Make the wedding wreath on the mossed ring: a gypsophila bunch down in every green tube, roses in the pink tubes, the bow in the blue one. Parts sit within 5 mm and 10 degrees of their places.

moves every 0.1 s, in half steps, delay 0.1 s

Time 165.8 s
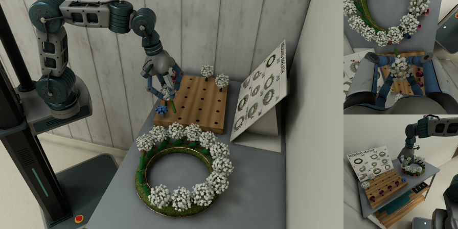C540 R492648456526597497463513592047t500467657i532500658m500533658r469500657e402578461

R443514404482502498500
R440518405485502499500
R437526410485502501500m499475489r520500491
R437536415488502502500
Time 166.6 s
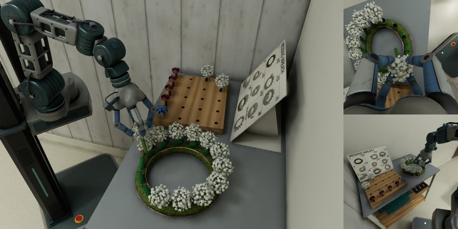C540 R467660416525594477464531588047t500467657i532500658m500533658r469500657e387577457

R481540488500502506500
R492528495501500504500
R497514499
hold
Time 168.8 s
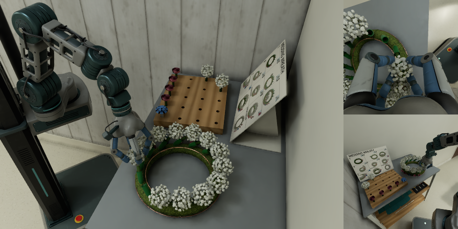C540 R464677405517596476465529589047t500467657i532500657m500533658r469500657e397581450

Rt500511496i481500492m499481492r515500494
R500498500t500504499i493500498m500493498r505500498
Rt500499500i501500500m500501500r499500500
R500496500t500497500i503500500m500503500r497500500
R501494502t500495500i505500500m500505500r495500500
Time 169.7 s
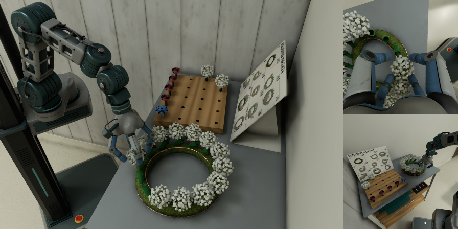C540 R464674405518596476465529589072t500453657i545500657m500545658r456500657e395580450

R507452538508502497500
R525460561514502497500
R540472579521502494500
R550482590524504491500
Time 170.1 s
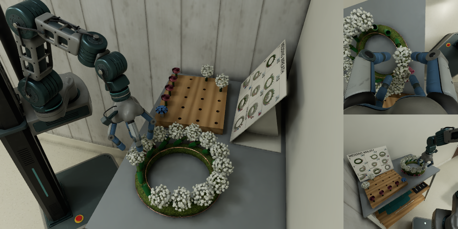C540 R466665413519596481466525591075t500453657i547500658m500547658r453500657e392578454

R553488593526506490500
R556492595527504492500
R556494595525504493500
R555496593525504493500
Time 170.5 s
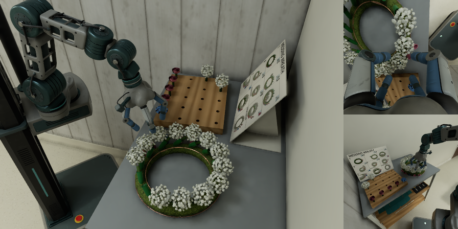C540 R477662433525597497470511595075t500453657i547500658m500547658r453500657e395578455

R556498595525504493500
R558498594525504493500
R558500594523502494500e540510500
R556502595524502496500
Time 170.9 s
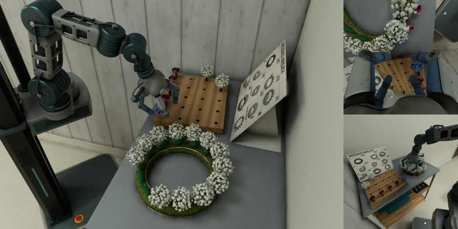C540 R488662453529595512473496596075t500453657i547500658m500547658r453500657e402579457

R556502595524504496500
R558502596523504494500
R558504596523504494500
R558504594524502496500
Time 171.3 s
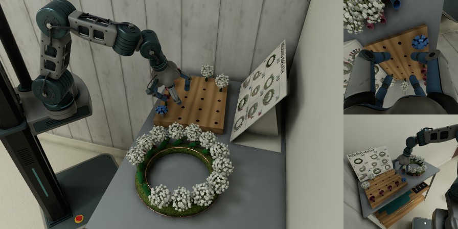C540 R500662473532591526476481595075t500453657i547500658m500547658r453500657e412581458

R558506594524502496500
R558506594524504496500
R557508592526504495500
R557510592526502497500
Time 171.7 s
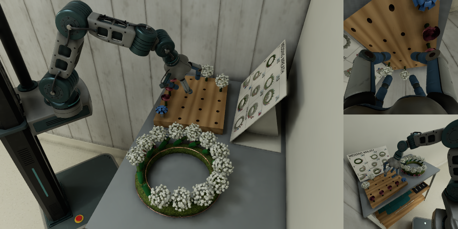C540 R512663494535585540477466591075t500453657i547500658m500547658r453500657e423584462

R557512592526502497500
R557514592526502497500e561536520
R553516587526502497500
R547520576526502497500
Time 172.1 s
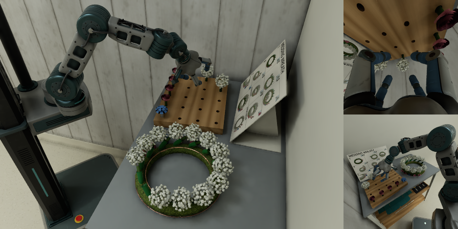C540 R522664511537577553478452585075t500453657i547500658m500547658r453500657e437590467

R540522562525502497500
R530522547523502498500
R520520531516502498500
R513518517
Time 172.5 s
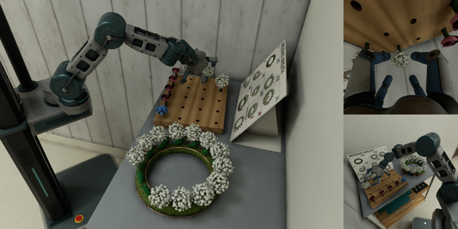C540 R531668527538566565478438575075t500453657i547500658m500547658r453500657e447597470

R505510509504500499500
R501504502
hold
R499500498
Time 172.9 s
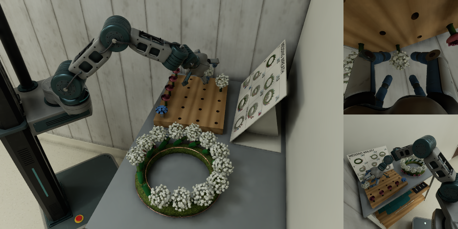C540 R534671530538562569478434571075t500453657i547500658m500547658r453500657e450600471

hold
R504506505t500505500i495500500m500495500r504500500
R510516516
R515524524499502498500t500505500i495500500m500495500r504500500
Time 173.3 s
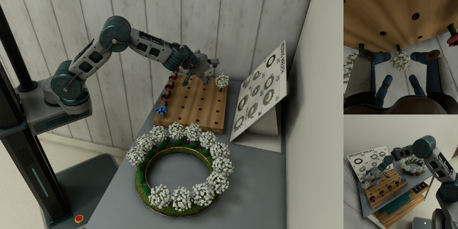C540 R534672531539561569478434572071t500456657i545500658m500545658r454500657e450600471

R517526528t500505500i494500500m500495500r504500500
R513522523t500505500i495500500m500495500r504500500
R510516516500500500500t500505500i495500500m500495500r504500500
R505508509t500505500i495500500m500495500r504500500
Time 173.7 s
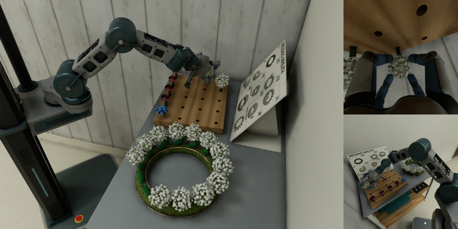C540 R537677536539561568478434572058t500462657i539500658m500539658r459500657e454603474

Rt500505500i495500500m500495500r504500500
Rt500501500i495500500m500499500r504500501
Rt500499500i499500500r504500501
R500502500r504500500
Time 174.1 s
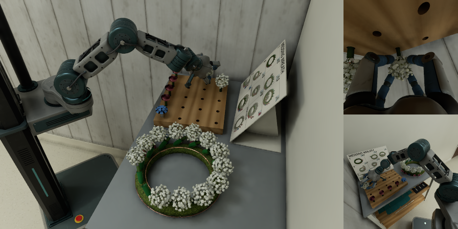C540 R538677537539561568478434572054t500465658i535500658m500538658r463500657e455603475

Rr506500500
R500496500r506500500
R500484500t500501499i498500499m500497499r501500499
R500468500t500507497i488500496m500489496r509500496
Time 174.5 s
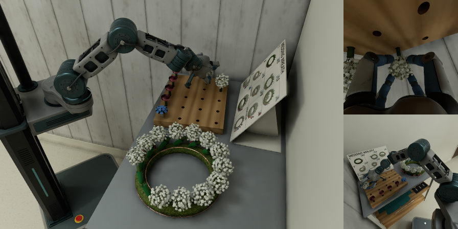C540 R538677537539561568478434572055t500464658i536500658m500538658r467500658e455603475

R500450500t500513496i479500493m500480493r517500493
R493440486495500498500t500515495i475500490m500475490r523500490
R479438461488498496500
R463442435478496493500r521500491
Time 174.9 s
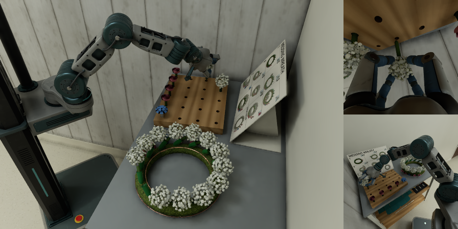C540 R537667535540563567477436574050t500467656i534500657m500535657r470500657e451599475

R453448417471494489500
R448456410465494487500
R447462407465494487500
R446468405466494489500
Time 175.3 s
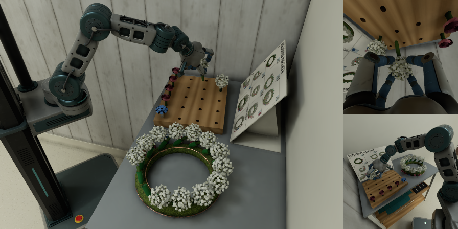C540 R527656517544572554470455584050t500467656i533500657m500535657r470500657e436589469

R443472404469494490500e419474470
R443474404469494492500
R441476402469494492500
R443480404471492491500
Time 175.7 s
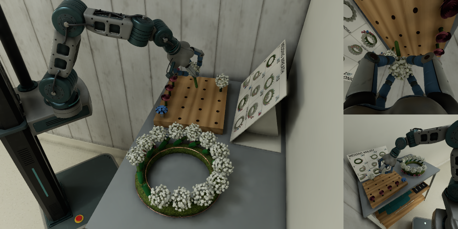C540 R516650496548578539464477590050t500467656i533500657m500535657r470500657e419582464

R443484404472492493500
R443486402475492494500
R442488404475492494500
R441490402475494494500
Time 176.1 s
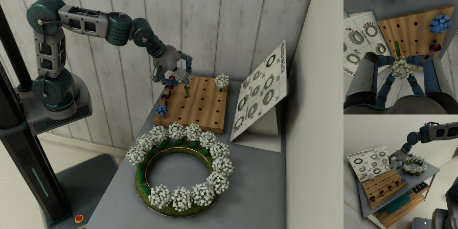C540 R504647476551582527458497591050t500467656i533500657m500535657r470500657e403579460

R441492402477494496500
R443496402480492497500
R445500401480492497500
R443502402480492499500
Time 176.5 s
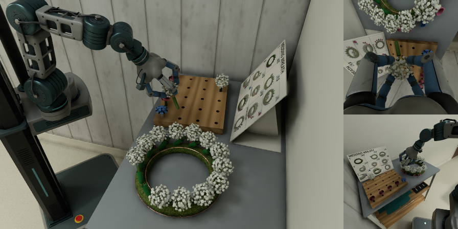C540 R493646457553583517454511588050t500467656i533500657m500535657r470500657e390577457

R443504402482492498500
R443510402485492499500
R445514401487492500500e476504475
R445518403490490502500
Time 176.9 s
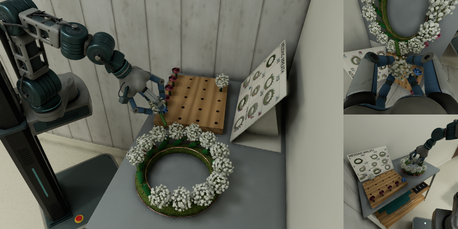C540 R480647434554584509448524582050t500467656i533500657m500535657r470500657e382577455

R443522402494490502500
R445530403498488505500
R449538406503486508500
R453546411509486507500
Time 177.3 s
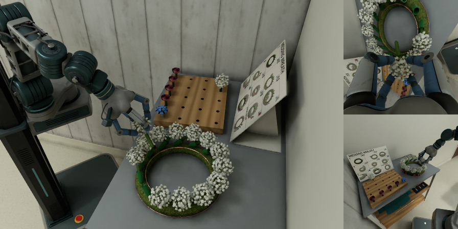C540 R468653413551586510441526576050t500467656i533500657m500535657r470500657e381579447

R460554419516486509500
R470554434519488510500
R483550453518490508500
R491540469515492507500
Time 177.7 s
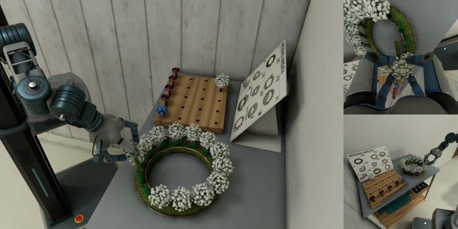C540 R461662399544587523433515573050t500467656i533500657m500535657r470500657e387587430

R496530482510494505500
R501520491507496502500
R501508497i476501489r520501491
hold
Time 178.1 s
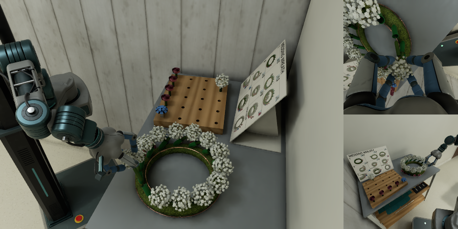C540 R460669394540586533429506570050t500467656i533500657m500535657r470500657e392594419

hold
R504502499499502503500
R507506495499504504500
R511508494
